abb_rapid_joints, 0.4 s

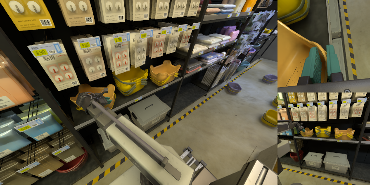R joints -16 61 63 -51 -93 106, 584 5 1068, 16 -76 -63, -98 -6 -19, 13. Torso joints 713. Base. Head -34 41. Camera 25 122 1602, 63 -43 -65, -56 -83 0
MoveAbsJ [-16.0,60.5,63.3,-51.2,-93.0,106.3], vmax, fine, tool0;
g_MoveTo 13.2;
Set_torso [712.9];
Set_base [0.0,0.0,0.0];
Set_head [-34.4,40.8];

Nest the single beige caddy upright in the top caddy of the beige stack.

MoveAbsJ [-18.4,48.5,51.3,-55.9,-91.4,112.0], vmax, fine, tool0;
g_MoveTo 0.0;
